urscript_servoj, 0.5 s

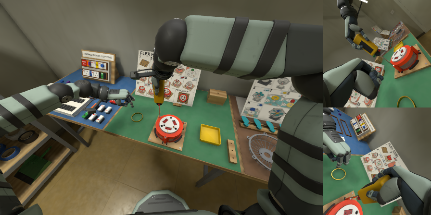R joints 146 11 70 93 66 -18 -8, 499 -1 247, 2 6 -100, 100 9 2, 29, tips 13 19 104, 19 55 104, 1 65 105, -12 62 103. L joints 123 52 56 97 12 -44 -91, 511 121 146, 7 -42 -91, -14 89 -42, 0, tips 17 -37 67, 15 -40 104, 5 -37 62, -9 -34 55. Torso joints 639. Base. Camera 135 -3 520, 69 -4 -72, -6 -100 0
servoj([2.5548, 0.1874, 1.2190, 1.6265, 1.1565, -0.3076, -0.1462]) # right
rq_move(164) # right
set_thumb([0.013, 0.019, 0.104]) # right
set_index([0.019, 0.055, 0.104]) # right
set_middle([0.001, 0.065, 0.105]) # right
set_ring([-0.012, 0.062, 0.103]) # right
servoj([2.1513, 0.9138, 0.9785, 1.6973, 0.2135, -0.7615, -1.5838]) # left
rq_move(255) # left
set_thumb([0.017, -0.037, 0.067]) # left
set_index([0.015, -0.040, 0.104]) # left
set_middle([0.005, -0.037, 0.062]) # left
set_ring([-0.009, -0.034, 0.055]) # left
set_torso([0.639])
set_base([0.000, 0.000, 0.0000])

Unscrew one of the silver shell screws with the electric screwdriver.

servoj([2.5334, 0.1953, 1.2128, 1.6643, 1.1418, -0.2718, -0.1191]) # right
rq_move(213) # right
set_thumb([0.016, 0.063, 0.079]) # right
set_index([0.017, 0.035, 0.095]) # right
set_middle([0.004, 0.043, 0.097]) # right
set_ring([-0.010, 0.051, 0.100]) # right
servoj([2.1482, 0.9107, 0.9786, 1.6924, 0.2121, -0.7633, -1.5837]) # left
set_index([0.014, -0.041, 0.105]) # left
set_middle([0.005, -0.036, 0.063]) # left
set_base([0.000, 0.000, 0.0002])
